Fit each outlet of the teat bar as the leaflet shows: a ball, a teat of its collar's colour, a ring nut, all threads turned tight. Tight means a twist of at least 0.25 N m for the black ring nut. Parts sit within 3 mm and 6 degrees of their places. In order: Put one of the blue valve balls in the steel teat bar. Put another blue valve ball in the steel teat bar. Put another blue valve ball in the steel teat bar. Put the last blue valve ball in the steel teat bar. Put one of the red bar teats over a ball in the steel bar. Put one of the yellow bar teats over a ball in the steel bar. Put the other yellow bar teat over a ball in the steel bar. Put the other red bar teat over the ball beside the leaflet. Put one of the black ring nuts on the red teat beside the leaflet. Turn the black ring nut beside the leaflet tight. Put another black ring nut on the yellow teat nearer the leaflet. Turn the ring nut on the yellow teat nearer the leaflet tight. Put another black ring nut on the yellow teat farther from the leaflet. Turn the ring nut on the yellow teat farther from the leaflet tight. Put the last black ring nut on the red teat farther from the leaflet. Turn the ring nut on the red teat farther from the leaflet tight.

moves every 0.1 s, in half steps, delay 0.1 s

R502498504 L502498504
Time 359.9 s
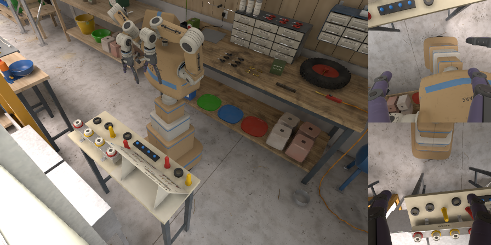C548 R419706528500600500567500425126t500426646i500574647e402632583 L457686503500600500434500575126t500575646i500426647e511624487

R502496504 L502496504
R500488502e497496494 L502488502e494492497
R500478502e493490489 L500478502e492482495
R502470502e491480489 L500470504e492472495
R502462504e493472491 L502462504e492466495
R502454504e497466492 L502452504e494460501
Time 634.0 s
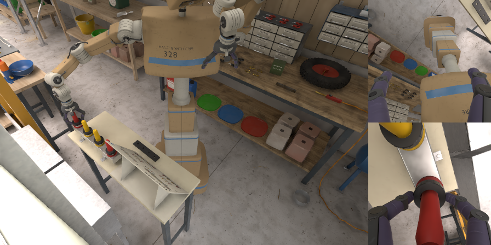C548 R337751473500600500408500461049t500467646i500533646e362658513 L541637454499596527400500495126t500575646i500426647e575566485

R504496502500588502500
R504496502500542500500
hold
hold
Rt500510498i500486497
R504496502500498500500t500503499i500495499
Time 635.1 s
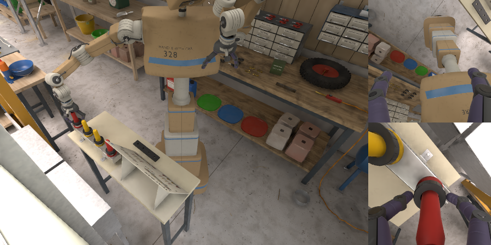C548 R337752472500600500404500472059t500462646i500537646e363659513 L541637454499596527400500495126t500575646i500426647e575566485

R504494504500388500500
R504494504498390500500
R502496504498390500500
R502496502500390500500
R502496502500390500500
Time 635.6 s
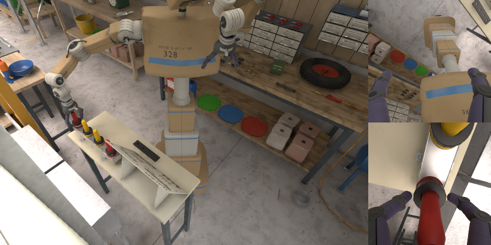C548 R337751473500600500464500407060t500461646i500538646e361654512 L541637454499596527400500495126t500575646i500426647e575566485

R504496502500388500500
R504496502500388500500
R502494504500390500500
R502494504500390500500
R504496504500388500500
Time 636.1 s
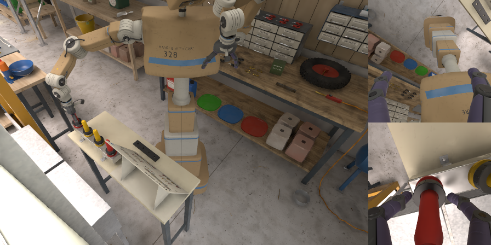C548 R337751473500600500562500421060t500461646i500538646e359648510 L541637454499596527400500495126t500575646i500426647e575566485

R504496502500388500500
R504496502500388500500
R504494502498392500500
R504494504498390500500
R502496504500388500500
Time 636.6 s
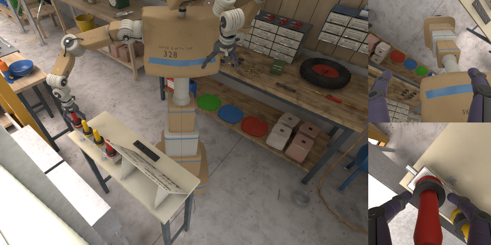C548 R337751473500600500597500523060t500461646i500538646e358644508 L541637454499596527400500495126t500575646i500426647e575566485

R502496502500390500500
R504496502500390500500
R504496502500390500500
R504496504500388500500
R502496504498390500500
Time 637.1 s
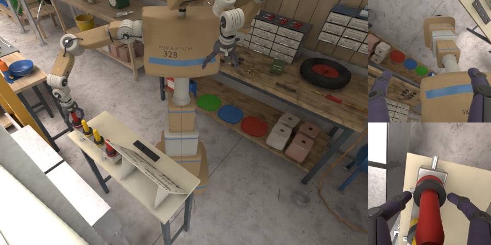C548 R337751473500600501531499595060t500461646i500538646e358643506 L541637454499596527400500495126t500575646i500426647e575566485

R502496504498398500500
R504496502500434502500
R504496502500474502500
hold
hold
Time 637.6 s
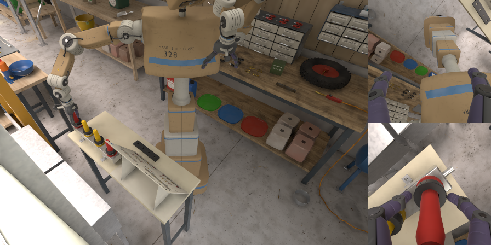C548 R337751472500600500482500598060t500461646i500538646e358642506 L541637454499596527400500495126t500575646i500426647e575566485

hold
hold
hold
R504496504
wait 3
Rt500505500i500495500
hold
R502494502500502500500t500505500i500495500
Rt500501500i500499500
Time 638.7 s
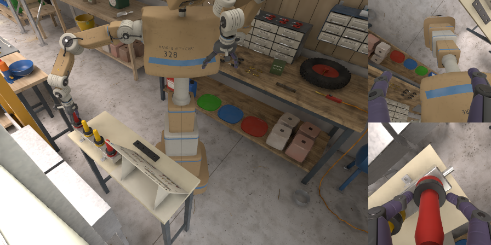C548 R337751473500600500482500598053t500465646i500535646e358642506 L541637454499596527400500495126t500575646i500426647e575566485

R504496504500506500500t500510498i500485497
R504496504500518500500t500519495i500471492
R504496504500554500500t500524493i500465488
R504496502500590500500t500522494i500469490
R504494502500606500500i500471491
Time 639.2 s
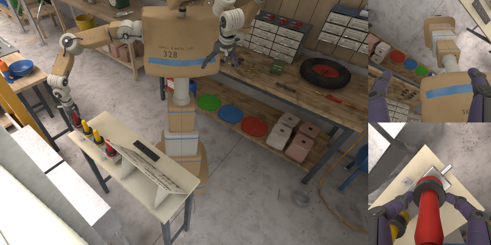C548 R337752473500600500502500600049t500466645i500532646e358642506 L541637454499596527400501495126t500575646i500426647e575566485

R504494502500610500500t500519496i500474493
R504496502500610502500t500518496i500476494
R504496504500610502500t500517496i500478494
R504496504500610500500t500516497i500479495
R504496504500612500500t500515497i500480495
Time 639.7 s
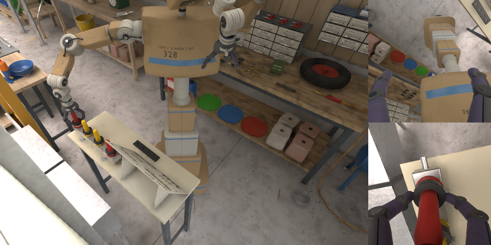C548 R337752473500600500590500544049t500466646i500532646e358644507 L541637454499596527400500495126t500575646i500426647e575566485

R504496504500612500500
R504496504500610500500t500515497i500481496e503516506
R504496504500612500500t500514497
R504496504500612502500
R504496504500612502500i500482496
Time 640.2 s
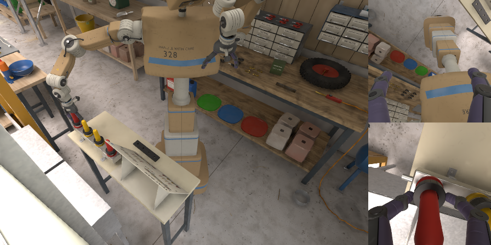C548 R337752472500600500589500454050t500466646i500532646e359646508 L541637454499596527400500495126t500575646i500426647e575566485

R504496504500612500500
R504496504500612500500
R506496505500608500500
R506496505500610500500e509530509
R504496504500612500500
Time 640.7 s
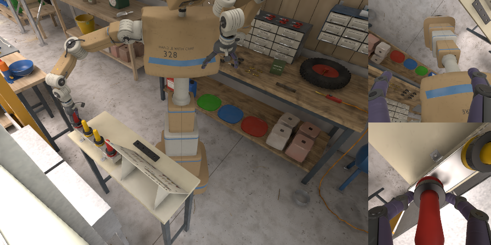C548 R337752473500600500497500400050t500466646i500533646e360652511 L541637454499596527400500495126t500575646i500426647e575566485

R506496505500612500500
R506496503500610500500
R504496502500610500500
R504496502500610500500
R504496502500610500500
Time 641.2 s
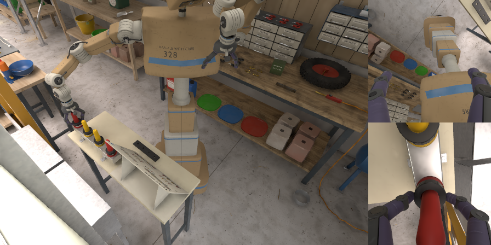C548 R337752473500600500418500443050t500467646i500533647e362657513 L541637454499596527400500495126t500575646i500426647e575566485

R504496502500602500500
R504496502500568500500
hold
hold
R504496502500500500500
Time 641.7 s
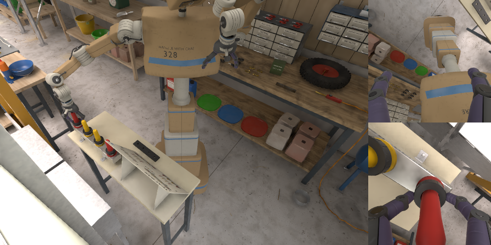C548 R337752473500600500400500510050t500467646i500533647e364662513 L541637454499596527400500495126t500575646i500426647e575566485

hold
Rt500509498i500486497
Rt500503499i500495499
R504496502500498500500t500499500i500501500
R504496502500494500500t500497500i500503500
R502496502500482500500t500495500i500504500
R502496504500446500500
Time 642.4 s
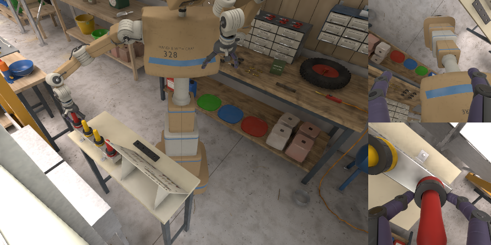C548 R337752473500600500400500504057t500464646i500537647e364661513 L541637454499596527400500495126t500575646i500426647e575566485

R502494504500410500500
R504494504500394500500
R504496502498392500500
R504496502498388500500
R502496504500390500500
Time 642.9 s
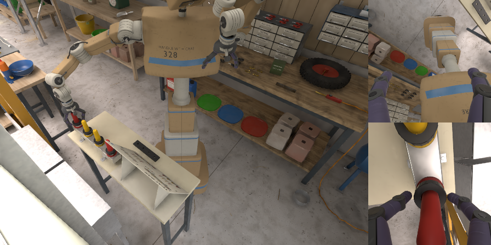C548 R337752473500600500438500422061t500461646i500539646e362656513 L541637454499596527400500495126t500575646i500426647e575566485

R502496502500392500500
R502494502500390500500
R504494504500390500500
R504496504500390500500
R504496502498390500500
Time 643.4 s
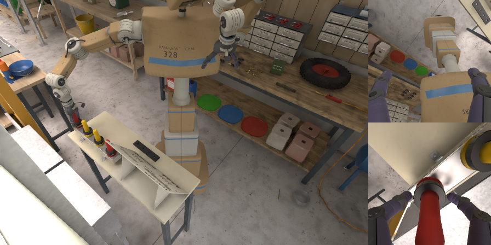C548 R337752473500600500523500403061t500461646i500539646e360651511 L541637454499596527400500495126t500575646i500426647e575566485

R502494502500388500500
R504496504500390500500
R502496504500392500500
R504496504500390500500
R502494502500388500500
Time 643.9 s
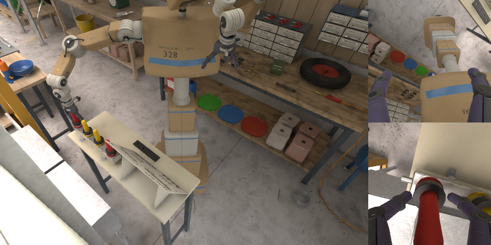C548 R337752473500600500595500470061t500461646i500539646e359646509 L541637454499596527400500495126t500575646i500426647e575566485

R504496502500392500500
R504496502498392500500
R504496504498392500500
R502496504500390500500
R502496504500390500500
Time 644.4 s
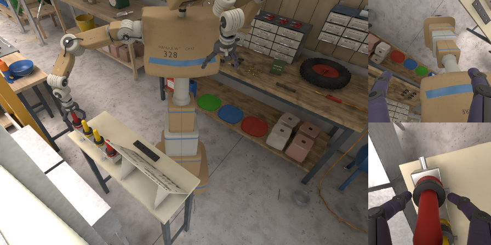C548 R337752473500600500568500573061t500461646i500539646e358644507 L541637454499596527400500495126t500575646i500426647e575566485

R504496502500392500500
R504494502500390502500
R502494502498398502500
R502496504498434500500
hold
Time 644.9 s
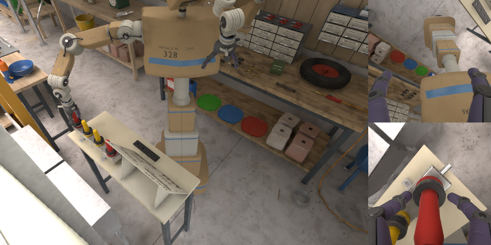C548 R337752473500600500488500599061t500461646i500539646e358642506 L541637454499596527400500495126t500575646i500426647e575566485

hold
R504496502
Rt500505500i500495500
hold
Rt500505500i500495500
Rt500501500i500495500
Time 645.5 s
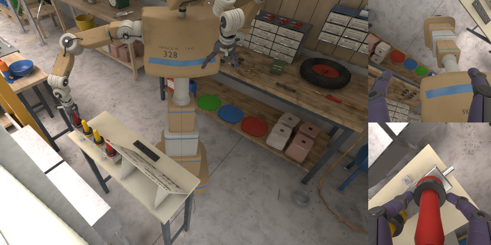C548 R337752473500600500486500599053t500465646i500535647e358642506 L541637454499596527400500495126t500575646i500426647e575566485

R502496504500502500500t500505499i500493499
R502496504500508500500t500515497i500478495
R504496502500518500500t500525493i500466488
R504496502500552500500t500527492i500463486
R502496504500586500500t500527491i500463486
R504496504500602500500t500525492i500465487
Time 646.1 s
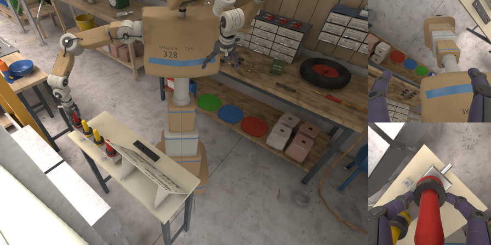C548 R337752473500600500514500599048t500467646i500532646e358643506 L541637454499596527400500495126t500575646i500426647e575566485

R504496504502606500500t500524493i500467489
R504496504502608500500t500523493i500468489
R504496504500606500500t500522494i500469490
R504496504500606500500
R504496504500608500500
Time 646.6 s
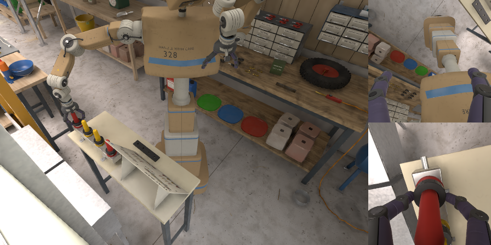C548 R337752472500600500590500543048t500467646i500532646e358644507 L541637454499596527400500495126t500575646i500426647e575566485

R504496504500606500500i500470490
R506496505500606500500
R506496505500606500500
R506496505500608500500e505522509
R506496505500608500500
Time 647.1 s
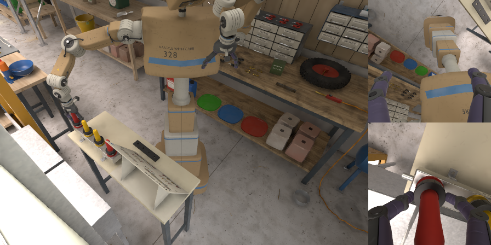C548 R337752472500600500591500458048t500467646i500532646e359645508 L541637454499596527400500495126t500575646i500426647e575566485

R506496505500608500500
R506496505500606500500
R506496505500604500500
R506496503500608500500
R506496503500608500500
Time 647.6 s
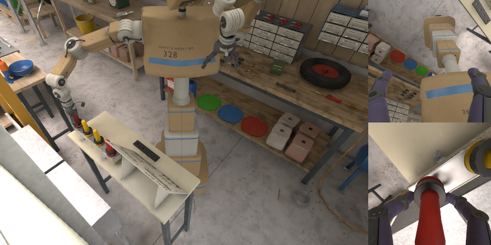C548 R337752473500600500515500401048t500467646i500533646e360651511 L541637454499596527400500495126t500575646i500426647e575566485

R506496503500608500500
R506496503498608500500
R506496503498608500500
R506496503500606500500
R504496500500608500500
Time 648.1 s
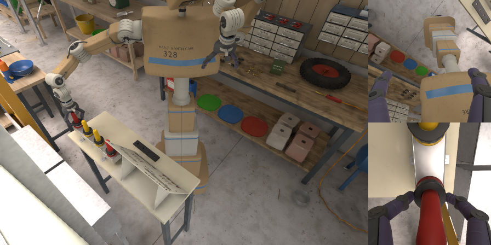C548 R337752473500600500419500441048t500468646i500533646e363658513 L541637454499596527400500495126t500575646i500426647e575566485

R504496500500604500500
R504496502500580500500
R504494502500554500500
R503496506500528502500
R503496510500512502500i500468490
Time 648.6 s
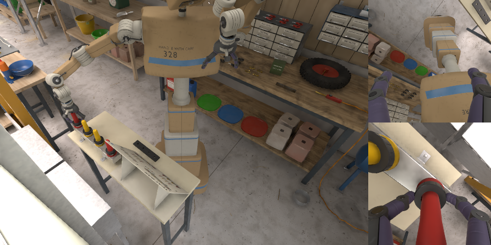C548 R337753472500600500400500507048t500468646i500534646e364662513 L541637453499596527400501495126t500575646i500426647e575566485

hold
hold
R503496506502514500500t500523492i500464487
R503496506502526500500t500526491i500461485
R503496506500520500500i500460485
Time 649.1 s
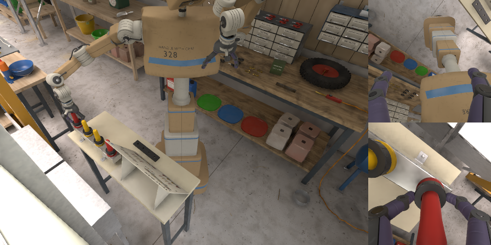C548 R337753472500600500401500513048t500468646i500533646e365662513 L541637454499596527400500495126t500575646i500426647e575566485

hold
hold
hold
Re493486491
Re485472490
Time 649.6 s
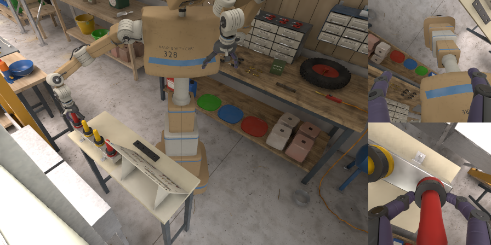C548 R337753473500600500402500520048t500469646i500533646e365662514 L541637454499596527400500495126t500575646i500426647e575566485

Re483466488
R502496504500504500500e485466486
Re487468487
Re489470487
Re490470485
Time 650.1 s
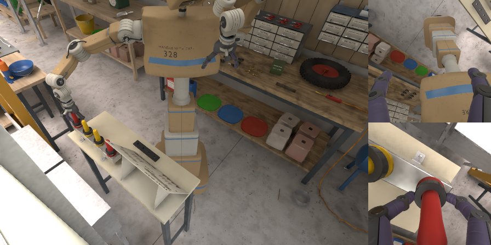C548 R337753473500600500402500520048t500468646i500533646e360652511 L542637454499596527400500495126t500575646i500426647e575566485

Re492472483
Rt500520494i500469490
Rt500507498i500489498
Rt500499500i500501500
Rt500497500i500503500
R504494504500500500500t500496500i500505500
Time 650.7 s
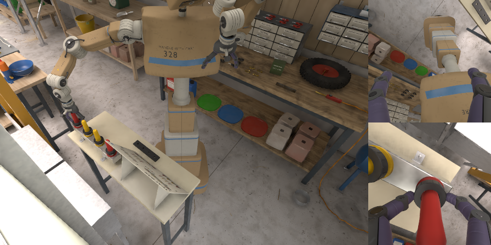C548 R337753473500600500402500521051t500467646i500534646e359648509 L541637454499596527400500495126t500575646i500426647e575566485

R504484502500490500500t500490500i500510500
R504476502500480500500i500507500e493472493
R502470502500480500500t500495500e493464493
R502468502498484500500e492464495
R504468504498486500500
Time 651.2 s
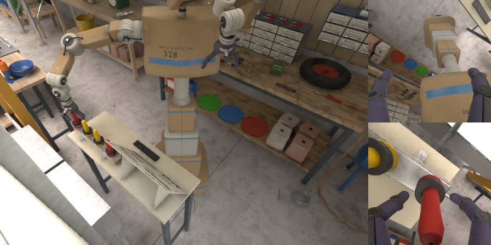C548 R337749473500600500401500510070t500456646i500543646e358642508 L541637454499596527400500495126t500575646i500426647e575566485

R506468501500484500500
R506468501500484500500
R502448504500480500500e497442492 Le494502497
R501422508500470500500e500420496
R501398508500464500500
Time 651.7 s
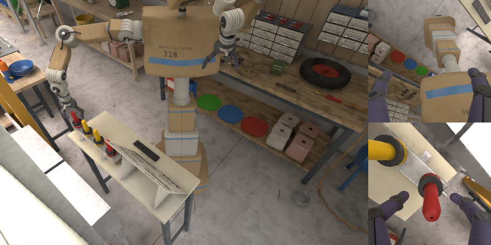C548 R337739472500600500400500492070t500457646i500543646e357625506 L541637454499596527400500495126t500575646i500426647e575566485

R508400515502462500500
R521416514500462500500
R538430518500460498500
R557452528502462498500
R572472536502464498500
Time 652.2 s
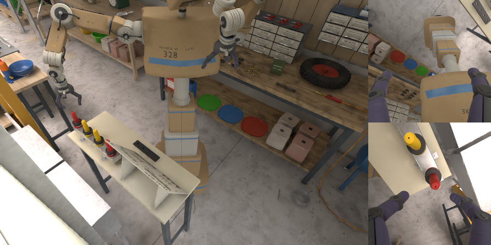C548 R341718474499600499408499461070t500457646i500543646e360606508 L541637454499596527400501495126t500575646i500426647e574566485

R582482539500464498500
R586486542500462498500
R578492537500462500500
R569500532500462500500
R552514524500462498500
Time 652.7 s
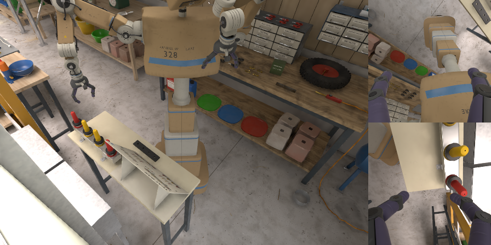C548 R363714485499600500429499429070t500457646i500543646e365594513 L542637454499596527400501495126t500575646i500426647e574566485

R530526515500462498500
R517526510500468498500
R508516505500476500500
R504508502500486500500
R504500502500494500500
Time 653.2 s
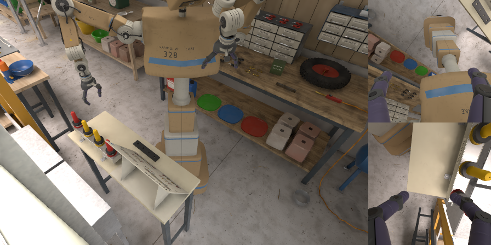C548 R369719487500600500451500413070t500457646i500543646e363599511 L541637454499596527400501495126t500575646i500426647e574566485

hold
hold
R500498502
hold
hold
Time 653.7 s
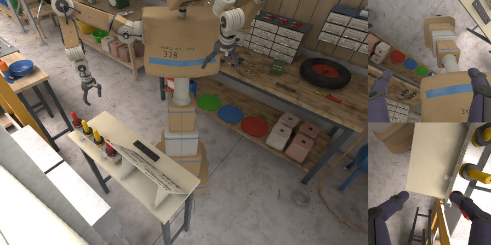C548 R369720487500600500453500412070t500457646i500543646e362599511 L541637454499596527400500495126t500575646i500426647e574566485

hold
hold
hold
hold
hold
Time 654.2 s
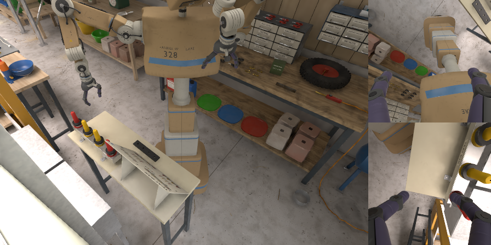C548 R369720487500600500453500412070t500457646i500543646e362599511 L541637454499596527400500495126t500575646i500426647e574566485

hold
hold
hold
hold
hold
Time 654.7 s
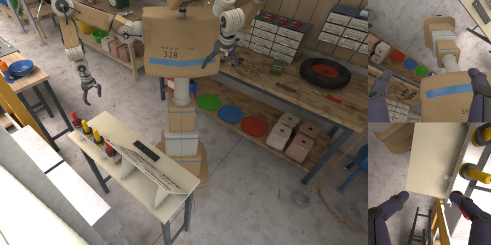C548 R369720487500600500453500412070t500457646i500543646e362599511 L541637454499596527400500495126t500575646i500426647e574566485

done
